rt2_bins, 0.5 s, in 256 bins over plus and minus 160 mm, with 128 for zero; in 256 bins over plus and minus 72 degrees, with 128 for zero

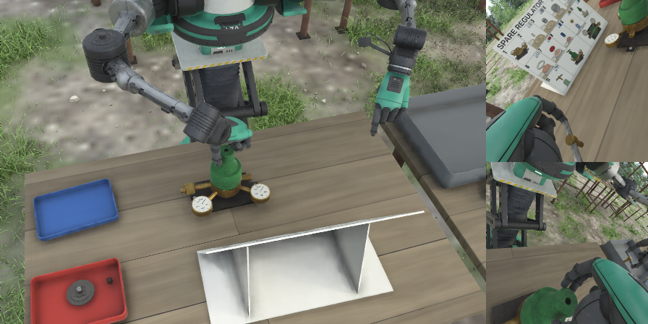R 527 -124 163, 0 0 -100, -64 77 0, 46, tips 15 16 125, 24 77 126, 6 78 125, -10 40 66, -22 39 60. L 504 288 142, -1 0 -100, -82 58 1, 43, tips 15 -8 125, 15 -85 125, 6 -45 63, -10 -43 56, -22 -42 51. Base. Camera 1217 -322 982, -61 21 -76, 28 96 4

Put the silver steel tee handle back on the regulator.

0 128 128 128 128 128 128 170 128 132 128 128 120 128 128 121 128 128 128 128 128 128 128 128 128 128 128 128 128 182 128 128 128 128 128 128 128 128 128 128 128 128 128 128 128 128 128 128
